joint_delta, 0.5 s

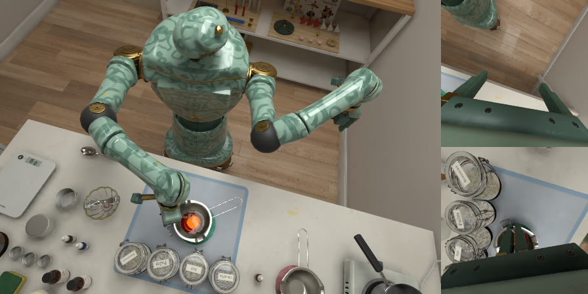R joints 127 4 -99 64 -122 114 90, 655 -32 140, 17 -15 -97, -92 -37 -10, 5. L joints 125 -5 59 120 5 141 1, 318 473 240, 0 0 -100, 0 100 0, 110. Torso joints 123. Base. Camera 781 82 913, -45 4 -89, -8 99 9

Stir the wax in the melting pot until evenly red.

R485384476268515498385495 L500498499501499500500500 B500500500
